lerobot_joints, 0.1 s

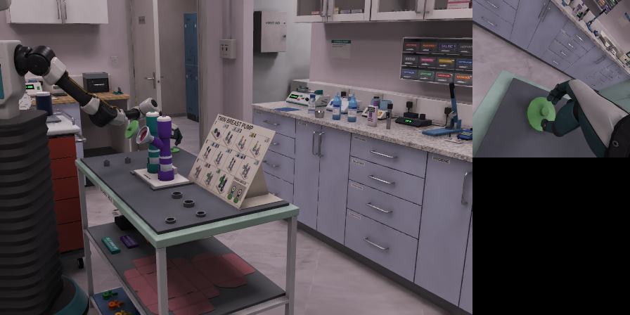R joints 19 39 61 3 -68 65, 435 -645 57, 0 0 -100, 26 -96 0, 40, tips 14 19 124, 24 74 125, 7 74 125, -10 40 66, -21 39 60. Torso joints 427. Base. Camera -1945 -959 613, 97 -1 -26, -1 -100 0
{"j1.pos": 19.5, "j2.pos": 38.5, "j3.pos": 61.3, "j4.pos": 2.9, "j5.pos": -67.9, "j6.pos": 65.0, "grip.pos": 42, "thumb_x.pos": 14.4, "thumb_y.pos": 19.1, "thumb_z.pos": 124.3, "index_x.pos": 23.6, "index_y.pos": 74.3, "index_z.pos": 124.9, "middle_x.pos": 6.7, "middle_y.pos": 74.2, "middle_z.pos": 125.1, "ring_x.pos": -9.6, "ring_y.pos": 40.3, "ring_z.pos": 66.0, "little_x.pos": -21.4, "little_y.pos": 39.1, "little_z.pos": 59.7, "t1.pos": 427.5, "forward.pos": 0.0, "left.pos": 0.0, "turn_left.pos": 0.0}

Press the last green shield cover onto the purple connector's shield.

{"j1.pos": 19.3, "j2.pos": 38.6, "j3.pos": 61.7, "j4.pos": 2.9, "j5.pos": -68.1, "j6.pos": 65.2, "grip.pos": 42, "thumb_x.pos": 14.5, "thumb_y.pos": 18.9, "thumb_z.pos": 124.3, "index_x.pos": 23.6, "index_y.pos": 74.4, "index_z.pos": 124.9, "middle_x.pos": 6.8, "middle_y.pos": 74.2, "middle_z.pos": 125.1, "ring_x.pos": -9.6, "ring_y.pos": 40.5, "ring_z.pos": 66.0, "little_x.pos": -21.0, "little_y.pos": 39.1, "little_z.pos": 59.1, "t1.pos": 427.5, "forward.pos": 0.1, "left.pos": 0.0, "turn_left.pos": 0.0}
